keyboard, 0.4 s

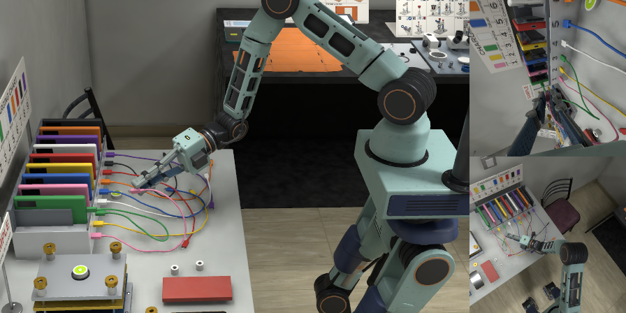R -193 898 1297, -76 30 -57, 22 95 20, 12. Base. Camera 1041, 2 53 85, 100 -4 0

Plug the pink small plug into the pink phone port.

> a31 f10 s8 k9 q4 j9 x12
